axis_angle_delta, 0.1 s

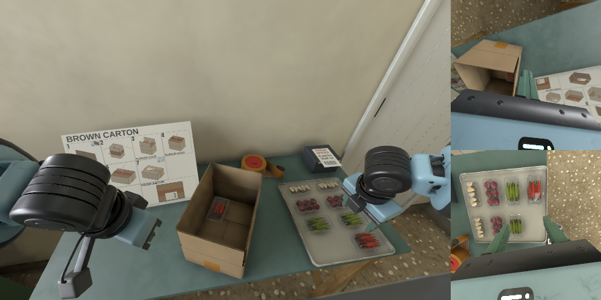R 330 -411 158, 7 -25 -96, -99 -17 -3, 69. L 313 119 243, 21 -13 -97, 48 88 -2, 0. Base. Head -9 40. Camera 113 -13 620, 76 -11 -64, -15 -99 0

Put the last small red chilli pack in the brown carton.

right position: -1.7 -5.2 -3.5; rotation: -0.10 0.14 -0.99 7.9
left position: 0.0 0.0 0.0; gripper: 0.0
base: 0.0 0.0 0.0
